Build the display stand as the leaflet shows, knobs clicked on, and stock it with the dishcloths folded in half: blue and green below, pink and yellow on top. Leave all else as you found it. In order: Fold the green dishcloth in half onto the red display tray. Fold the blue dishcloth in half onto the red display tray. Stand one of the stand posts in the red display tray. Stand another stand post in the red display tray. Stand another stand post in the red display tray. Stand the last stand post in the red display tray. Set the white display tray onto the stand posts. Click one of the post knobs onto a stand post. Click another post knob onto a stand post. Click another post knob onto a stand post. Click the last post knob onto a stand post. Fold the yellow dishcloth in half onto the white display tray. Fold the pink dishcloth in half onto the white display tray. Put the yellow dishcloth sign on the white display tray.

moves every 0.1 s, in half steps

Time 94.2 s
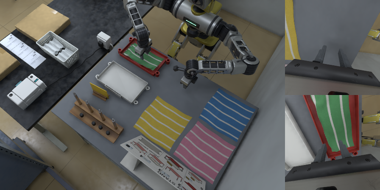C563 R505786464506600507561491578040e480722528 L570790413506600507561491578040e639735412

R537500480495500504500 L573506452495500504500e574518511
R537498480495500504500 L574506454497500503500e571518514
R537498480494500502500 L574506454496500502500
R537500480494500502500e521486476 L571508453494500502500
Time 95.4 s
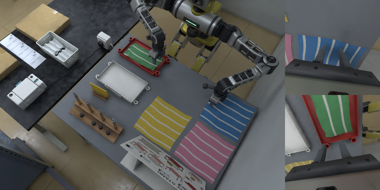C563 R523785454500600500562500579040e489717517 L607802389500600500562499579040e671748422

R504500498 L512522493
L505512496
L501506497
hold
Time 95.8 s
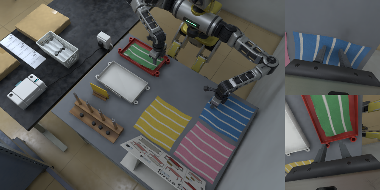C563 R524785454501600500562500579040e489717516 L608805388500600500562500579040e672749422

hold
hold
L500502500
L500506500
L500508500
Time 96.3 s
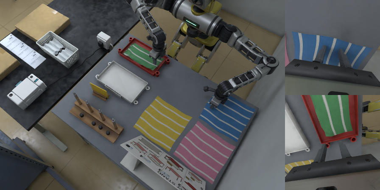C563 R524785454501600500562500579040e489717516 L608806388501600500562499579040e672749422

L500506500
L500504500
L500506500
L500506500
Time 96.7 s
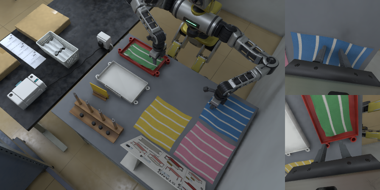C563 R524785454501600500562500579040e489717516 L608807388501600500562500579040e672750422

L500506500
L501508502
L501510502
L501508502502500499490
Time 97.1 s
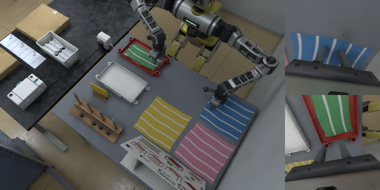C563 R524785454500600500562500579040e489717516 L608807388500600500562500579040e672750422

L501508502502500499490
L501508502500500500490
L503508501500500500490
L502506499502500499490
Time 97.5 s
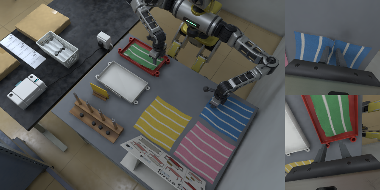C563 R524785454501600500562500579040e489717516 L608807388500600500562500579018e672750422

L502506499502500499490
L500508500500500500491
L501506502500498500494
hold
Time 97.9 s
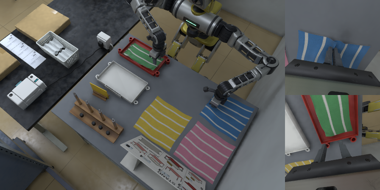C563 R524785454501600500562500579040e489717516 L608807388500600500561500579005e672750422

hold
hold
hold
hold
hold
L503504501
hold
hold
hold
hold
L501506502
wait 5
L501504502
hold
hold
L501506502
hold
hold
hold
hold
L501504502
hold
hold
L501506502
hold
hold
hold
hold
L501504502
hold
hold
L501506502
hold
hold
hold
hold
L501504502
hold
hold
hold
L501506502
hold
hold
L501502502
L500502504502502499500
L496502506502502499495
L493500509
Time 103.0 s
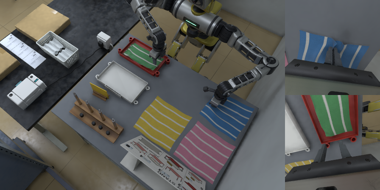C563 R524785454500600500562500579040e489717516 L608807388500600500562500579002e672750422

L486498512
L481496517
L475496519
L472498522
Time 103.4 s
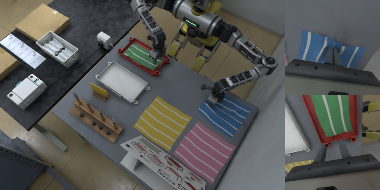C563 R524785454500600500562500579040e489717516 L604807392501600500562499579002e670749421

L469500524
L467500525
L467500525
L468500526
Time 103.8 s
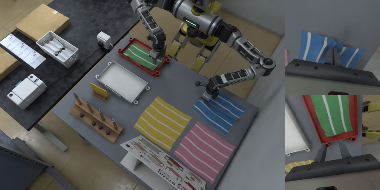C563 R524785454500600500562500579040e489717516 L597807397501600500562499579002e666748418

L468500526
L467500525
L467500525e474488489
L468500526
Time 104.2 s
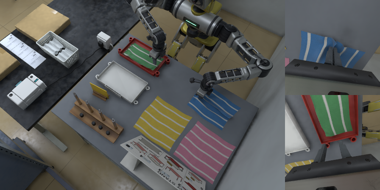C563 R524785454500600500562500579040e489717516 L591807402501600500562499579002e660747416

L468500526
L469500524
L469500524
L467500525
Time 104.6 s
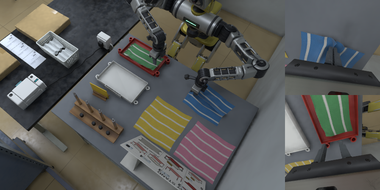C563 R524785454500600500562500579040e490717516 L583807408501600500562499579002e654745414

L467500525
L468500526
L468500526
L467500525e465488493
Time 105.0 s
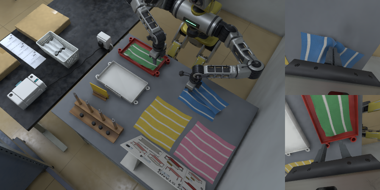C563 R524785454500600500562500579040e490717516 L575807414500600500562499579002e647744412

L471500523
L475500519
L484500513
L490500508
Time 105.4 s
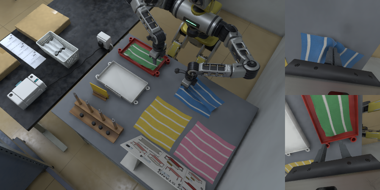C563 R523785454501600500562500579040e489717516 L570807418500600500562499579002e641743411

hold
L498500501
hold
hold
L500500500500500500538
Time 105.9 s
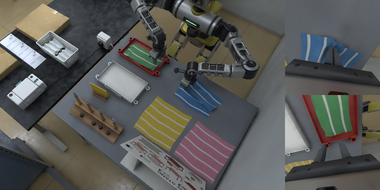C563 R524785454501600500562500579040e489717516 L569807419500600501562499579002e640743410

hold
hold
hold
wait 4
R502502499 L500496500
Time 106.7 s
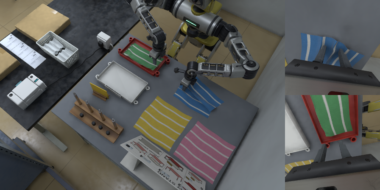C563 R524785454501600500562500579040e489717516 L569807419500600501562499579040e640743410

L502490499
R501502497 L501482497
R503502497 L501474497
R507504495 L503468497
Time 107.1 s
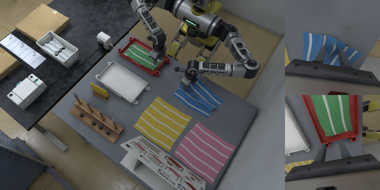C563 R524786453501600500562500579040e490717516 L570804419500600500562499579040e641741411

R512506493 L509466496
R520506485 L521472489
R531506476 L534478482500500500495
R545508466 L549486473
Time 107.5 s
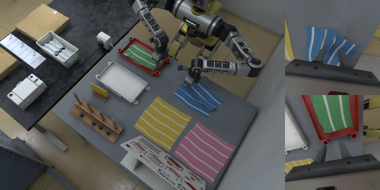C563 R528787450500600500562500579040e493718511 L574796416500600500562500579036e646740412

R555510460 L560492467500500500495
R563510452 L570498460e567510522
R566510449 L574500459500500500497
R567510448 L576500460
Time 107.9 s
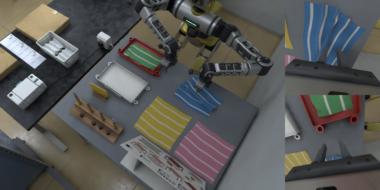C563 R542789440500600500562499579040e503720499 L589795408500600501562500579028e661743417

R568510450 L576500460499500498496
R566510451 L574502459
R563510452 L570502460
R557512455 L564508467
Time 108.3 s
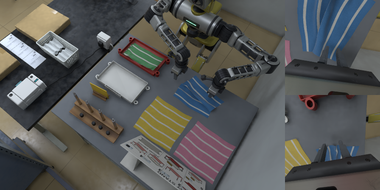C563 R557791429500600500562499579040e518726488 L606796399500600500562500579024e673748423

R550514460 L551514472
R541518468 L537522478
R534520477498498501500 L524528486500500500497
R532518484499494503500e519562477 L512530493
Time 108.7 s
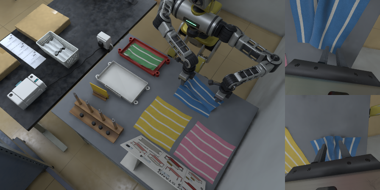C563 R566795421500600500561500579040e529732483 L614800394500600501562499578021e678751427

R520514485500500500500e497600477 L505528496
R500510489499506498500e490576487 L501520497
R494504496e494530496 L502512499
hold
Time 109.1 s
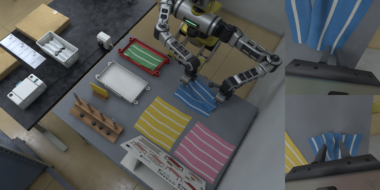C563 R568797419500600500562500579040e528746480 L615805393500600501562499579021e679752427

L500502500
hold
hold
L500502500
L500508500
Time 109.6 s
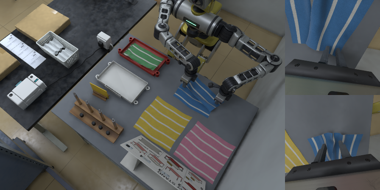C563 R568797419500600500562500579040e528746480 L615806393500600500562500579021e679752427

L500512500
L500512500
L500508500
L500506500
hold
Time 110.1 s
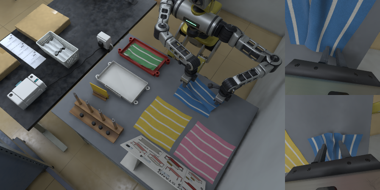C563 R568797419500600500562500579040e528746480 L615807393500600500562500579021e679753427

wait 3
L503506501
L504506505
L509506511
L513504516
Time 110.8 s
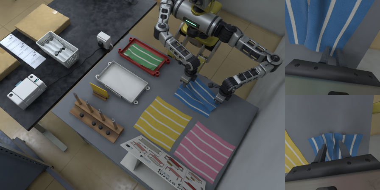C563 R568797419500600500562500579040e528746480 L616807394500600500562500579021e680753428

L515506522
L515506522
L516506524
L517506525
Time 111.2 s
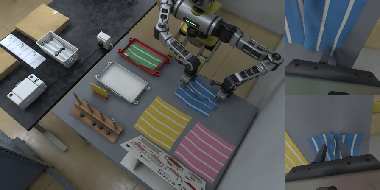C563 R568797419500600500562500579040e528746480 L619807398500600500562501578021e683754431

L519506525
L518506523
L518506523
L517506525
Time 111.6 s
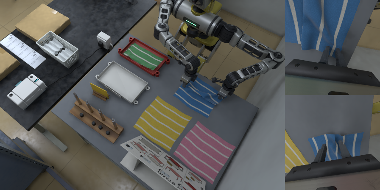C563 R568797419500600500562500579040e528746480 L622807403500600500562501579021e686756435

L517506525
L515506522
L514506518
L513506516
